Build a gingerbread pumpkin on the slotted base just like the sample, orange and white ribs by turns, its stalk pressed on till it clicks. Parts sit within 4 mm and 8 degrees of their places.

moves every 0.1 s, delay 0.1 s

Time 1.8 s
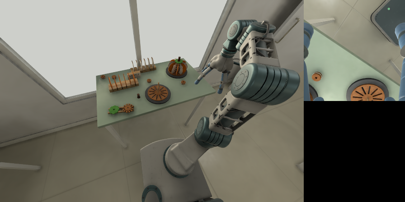C553 R590606370500600500402500481160t500407658i593500658m500593658r407500658e573550302

hold
R500497500
R500490500e500491500
R500482500e501482500
R500478500e501477500
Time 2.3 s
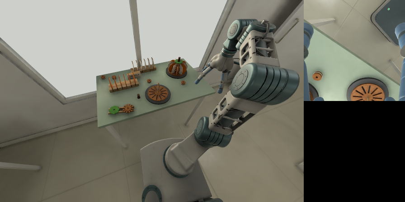C553 R590606370500600500402500481160t500407658i593500658m500593658r407500658e572551302

R500481500e500480500
R500488500e500487500
hold
hold
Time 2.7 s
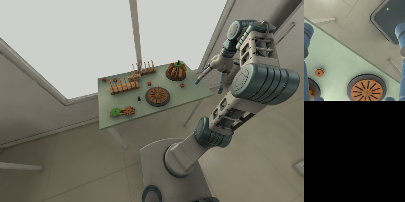C553 R590606370500600500402500481160t500407658i593500658m500593658r407500658e573550302

hold
R499500500
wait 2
B502500495
B506500485
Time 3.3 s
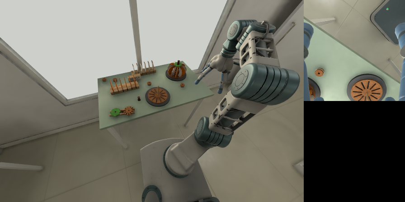C553 R590606370500600500402500481160t500407658i593500658m500593658r407500658e573550302

B510500473
R501501500 B514500463
B518499454
R501500500 B522499446
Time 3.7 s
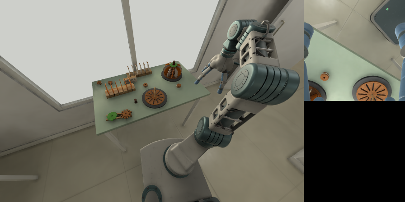C553 R590606370500600500402500481160t500407658i593500658m500593658r407500658e573550302

B525499439
B527498434
B529498427
B530498425
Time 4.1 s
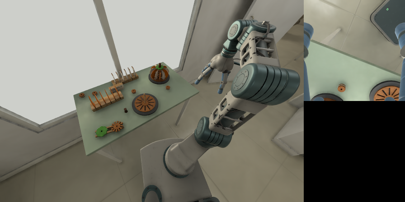C553 R591606370500600500402500481160t500407658i593500658m500593658r407500658e573550302

B531498423
B532498421
R501500500 B532497421
B531498423
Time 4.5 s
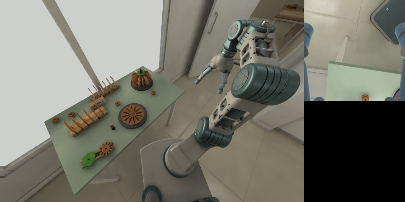C553 R591606370500600500402500481160t500407658i593500658m500593658r407500658e573550302

B529498428
B527498434
B525498438
B522498447
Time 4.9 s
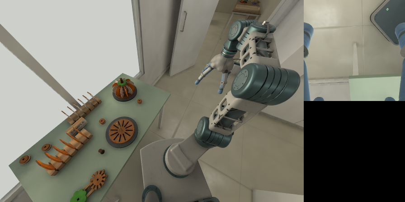C553 R591606370500600500402500481160t500407658i593500658m500593658r407500658e573550302

B519499455
B515499465
R499499500 B511499473
B507499483
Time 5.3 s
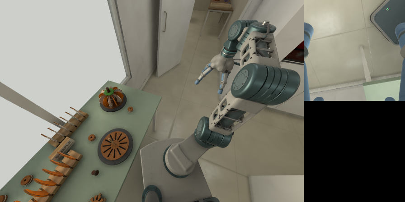C553 R591606370500600500402500481160t500407658i593500658m500593658r407500658e573550302

R498499500 B502499493
B495499499
B485499500
B475499499
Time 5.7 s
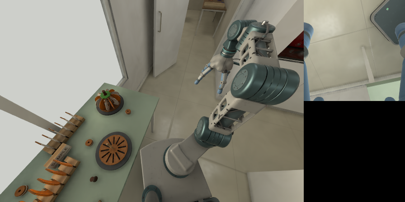C553 R590606370500600500402500481160t500407658i593500658m500593658r407500658e573550302

B465500497
R501500499 B456500495
B449500496
B443500498
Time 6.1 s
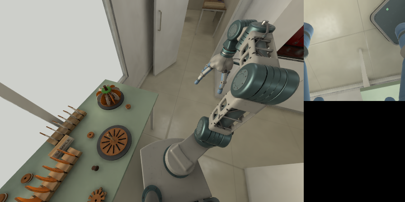C553 R590606370500600500402500481160t500407658i593500658m500593658r407500658e573550302

B438500498
B434500498
B433500499
B433500499
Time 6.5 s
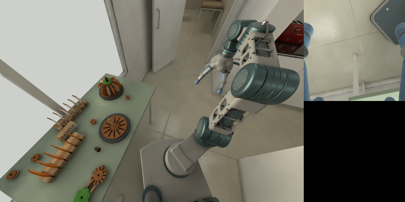C553 R590606370500600500402500481160t500407658i593500658m500593658r407500658e573550302

B435500499
B439501499
B444501499
B450500500
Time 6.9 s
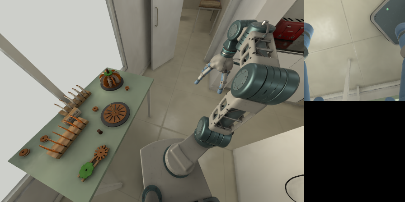C553 R590606370500600500402500481160t500407658i593500658m500593658r407500658e573550303

B458500502
B467500501
B477500500
B488500500
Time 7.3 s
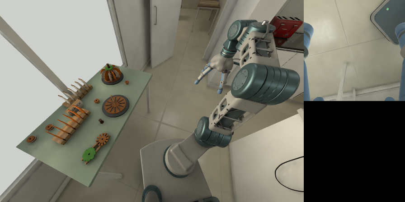C553 R590606370500600500402500481160t500407658i593500658m500593658r407500658e573550302

B497500502
B504500508
B509501518
B513501530
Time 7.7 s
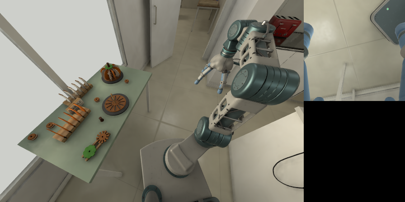C553 R590606370500600500402500481160t500407658i593500658m500593658r407500658e572550302

R498500501 B517501539
B522501545
B526502552
B529502559
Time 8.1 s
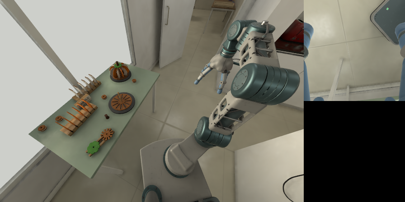C553 R590606370500600500402500481160t500407658i593500658m500593658r407500658e572550302

B532502564
R499499500 B535503568
B537503574
B538503576
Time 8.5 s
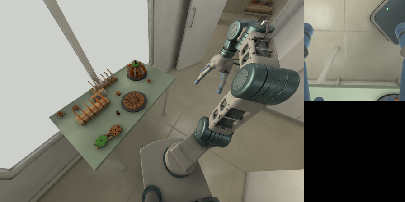C553 R590606370500600500402500481160t500407658i593500658m500593658r407500658e572550302

B539503577
B540504579
B540504579
B540503577
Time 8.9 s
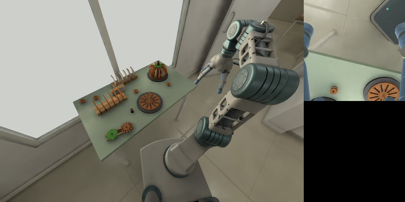C553 R590606370500600500402500481160t500407658i593500658m500593658r407500658e572550302

B538503574
B537503572
B535503569
B532503562
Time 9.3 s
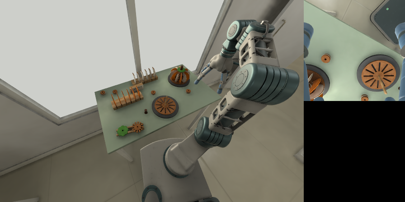C553 R590606370500600500402500481160t500407658i593500658m500593658r407500658e572550302

B528502557
B525502549
R501500499 B522502542
B518502534
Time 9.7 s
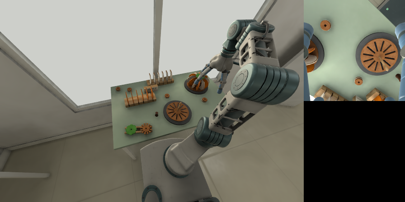C553 R590606370500600500402500481160t500407658i593500658m500593658r407500658e573550302

B513501525
B508501517
R501500499 B504501510
R501500499
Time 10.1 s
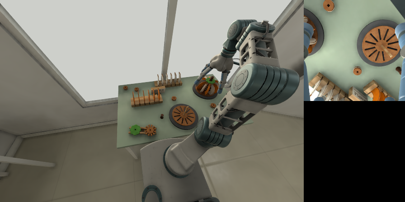C553 R590606370500600500402500481160t500407658i593500658m500593658r407500658e573550302

hold
hold
hold
hold
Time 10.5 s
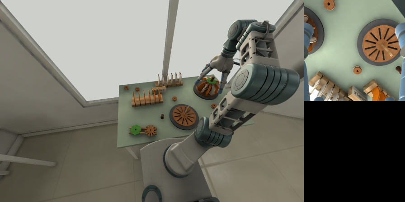C553 R590606370500600500402500481160t500407658i593500658m500593658r407500658e573550302

hold
hold
R500503502t500508500i492500500m500492500r508500500e513502498 B500500500
R497506503t500512500i488500500m500488500r512500500e521505495
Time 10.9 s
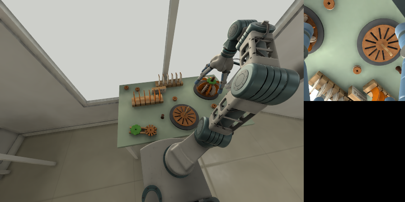C553 R590606370500600500402500481160t500407658i593500658m500593658r407500658e573550302

R496508502t500511500i489500500m500489500r511500500e518507496
R492510503t500511499i490500499m500490499r510500499e513510499
R488517506500501500500t500511500i489500500m500489500r511500500e510516503
R486523507500502500500t500511500i489500500m500489500r511500500e504522504
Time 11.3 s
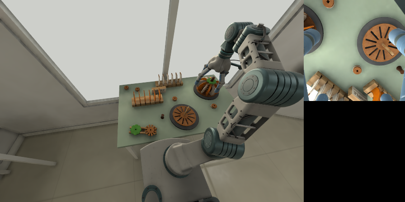C553 R589609371500600499402500481141t500420658i581500658m500581658r419500658e580553301

R481530510501503501500t500512500i489500500m500489500r511500500
R476534512501504500500t500511500i489500500m500489500r511500500
R476535513501505500500t500511500i489500500m500489500r511500500e486512506
R477534512501505500500t500512500i489500500m500489500r511500500e489506509
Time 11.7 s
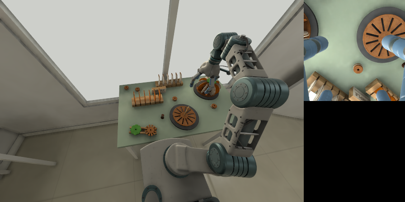C553 R581620375500600499401500486113t500435658i568500658m500568658r432500658e579562304

R477534513500505500500t500512500i489500500m500489500r511500500
R477535513500505500500t500512500i489500500m500489500r511500500
R477534513501505500500t500512500i488500500m500488500r512500500
R477534512501505500500t500512500i488500500m500488500r512500500
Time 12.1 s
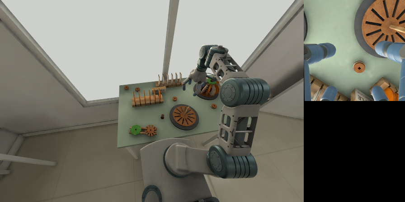C553 R572636381500600499400500493086t500449658i555500658m500555658r445500658e575566309

R478534512500505500500t500506500i487500500m500487500r513500500
R478534513500505500500t500501499i498500499m500498499r502500499
R478534513501505500500t500513496i482500495m500482495r518500495
R478533512501505500500t500502500i496500500m500496500r504500500
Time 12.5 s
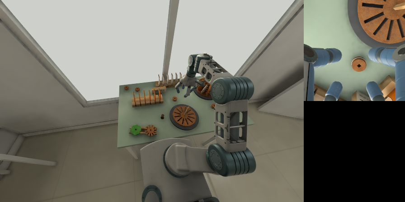C553 R562650386500600499400500501064t500459658i542500658m500542658r458500658e571570316

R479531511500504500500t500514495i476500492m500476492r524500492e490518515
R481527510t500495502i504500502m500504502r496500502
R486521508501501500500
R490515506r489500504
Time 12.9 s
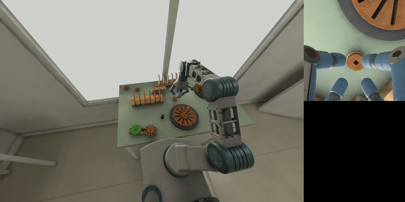C553 R553663391500600499400500506039t500469654i527500654m500527654r473500654e567577323

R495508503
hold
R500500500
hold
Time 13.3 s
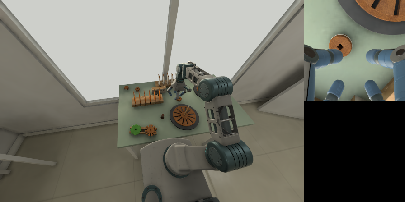C553 R551667392500600500400500507057t500462658i538500658m500538658r462500658e565579325

hold
R509500499500511500500
R518500498500524500500
R523500497499538501500
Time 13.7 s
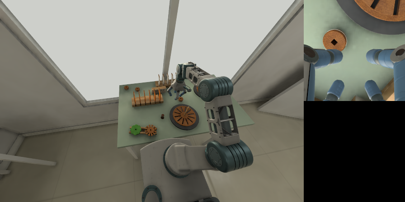C553 R552667392500600500401500512058t500462658i538500658m500539658r462500658e566579325

R521500497500546501500e510503496
R521500498500542500500
R520500497500531500500
R514501499500517500500
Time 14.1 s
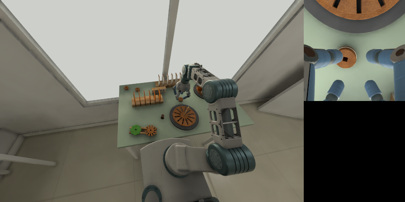C553 R561668391500600500424500565058t500462658i538500658m500539658r462500658e570580323

hold
hold
hold
R499511500
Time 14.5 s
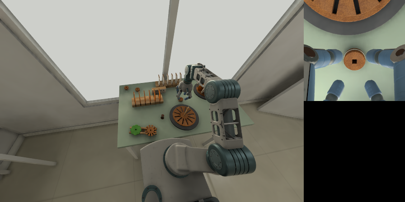C553 R564668391500600500435500576058t500462658i538500658m500539658r462500658e571579323

R499522499t500505500i495500500m500495500r505500500
R499525499
R500521500t500505500i495500500m500495500r505500500
R500512500t500505500i495500500m500495500r505500500
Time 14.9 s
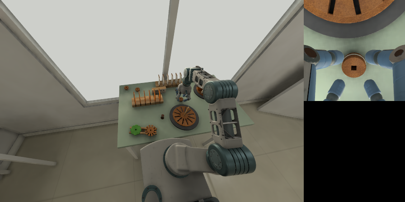C553 R564675390500600500434500575051t500465658i536500658m500536658r465500658e571582324

R500505500t500505500i495500500m500495500r505500500
Rt500505500i495500500m500495500r505500500
Rt500505500i495500500m500495500r506500500
Rt500502499i497500499m500497499r503500499
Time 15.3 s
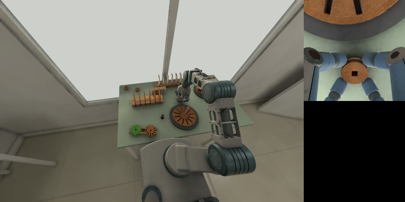C553 R564678391500600500434500575041t500471658i530500658m500531658r470500658e571583325

R500498500t500505497i491500496m500491496r509500496
R500488499t500509495i485500493m500485493r515500493
R500476498t500510496i484500493m500484493r516500493e501491492
R500465491500499500500i485500494e501485484
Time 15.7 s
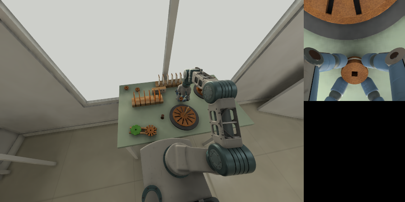C553 R564675390500600500434500575038t500472657i529500657m500529657r471500657e571582324

R500457484499497500500i486500494e501479477
R500450476500494500500e500474471
R499450468499490500500
R499456458499488500500
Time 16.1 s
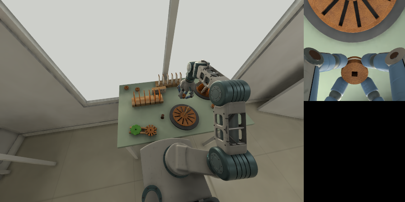C553 R564656383500600500430500571038t500472657i529500657m500529657r472500657e571574315

R499464450499487500500
R499473444499488500500
R499481443499489500500
R499488452499493501500
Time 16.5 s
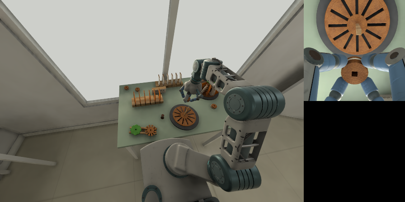C553 R564642362500600500418500558038t500472657i529500657m500529657r472500657e571561295

R500492465499497501500
R500497482499499500500
R500500494
hold
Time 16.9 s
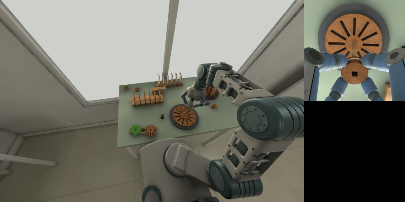C553 R564639349500600500416500554038t500472657i529500657m500529657r472500657e570555280

R500500500
hold
R500503500
R502508500500499500500
R503513500500498500500
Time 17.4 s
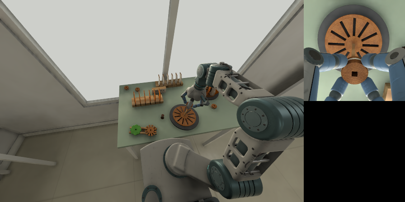C553 R564640349500600500416500554038t500472657i529500657m500529657r472500657e570555280

R502514500
R500519500e503501506
R500528500e503502509
R500535500
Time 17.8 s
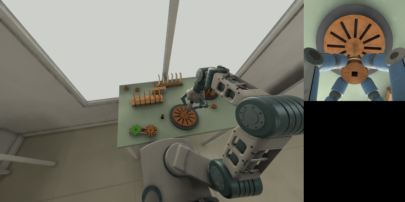C553 R564646349500600500415500552038t500472657i529500657m500529657r472500657e571555282

R500538500
R499538500501500500500
R500537500
R500531500
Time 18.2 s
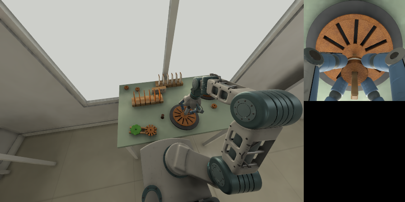C553 R564661349500600500415500552038t500472657i529500657m500529657r472500657e571558288

R500523500
R500514500
hold
hold
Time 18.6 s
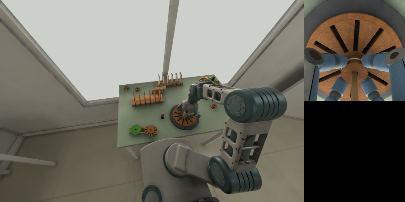C553 R564672349500600500415500552038t500472657i529500657m500529657r472500657e570561293

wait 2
Rt500506498i489500496m500489496r512500496
Rt500502500i496500499m500496499r504500499
Rt500499500i501500500m500501500r499500500
R500500500t500497500i503500500m500503500r497500500
Rt500495500i505500500m500505500r495500500
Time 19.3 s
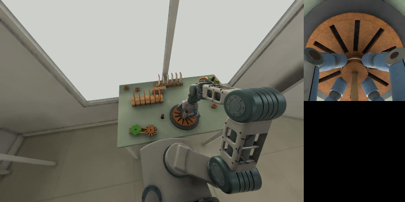C553 R564672349500600500415500552041t500470657i530500657m500531658r470500658e570561293

Rt500491500i509500500m500508500r491500500
Rt500493500i507500500r493500500
Rm500504500
hold
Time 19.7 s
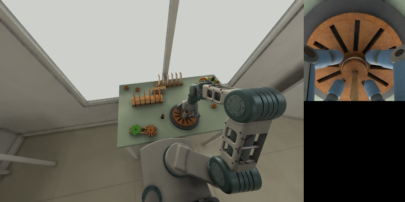C553 R564672349500600500415500552057t500462657i538500657m500538658r462500658e570561293

hold
R500498500
R500486500
R500472500e500493485
R500461500e500491480
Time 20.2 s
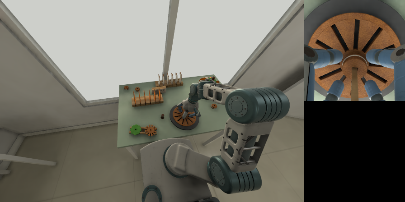C553 R564668349500600501415499552058t500462657i539500657m500538658r462500658e571560292

R503457500
R517465506
R534479512
R550497517
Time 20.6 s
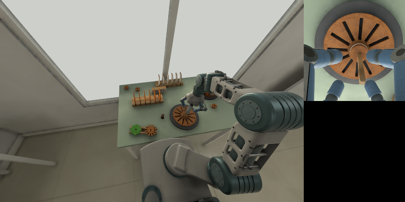C553 R569652351500600501415499552058t500462657i539500657m500538658r462500658e572556285

R559511520
R562517522e523519526
R563518522
R563518520
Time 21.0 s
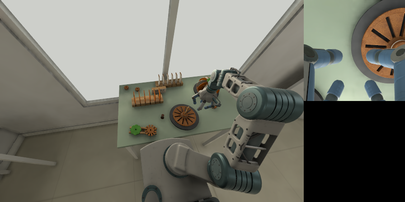C553 R593656359499600500415499552058t500462657i539500657m500538658r462500658e580561293

R563519522500500499500
R562519522
R559517521
R549514517e525524521
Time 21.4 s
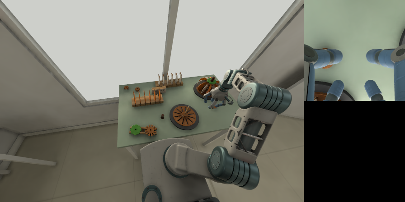C553 R619664368499600499415500552058t500462657i539500657m500538658r462500658e593570305

R536511513
R519506506
R507502503
hold
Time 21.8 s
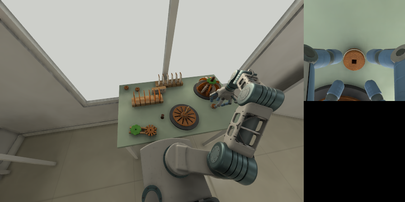C553 R632667372499600499415500552058t500462657i539500657m500538658r462500658e601577312

hold
hold
R499511499
R498522499t500504500i495500500m500495500r506500500
R498526499
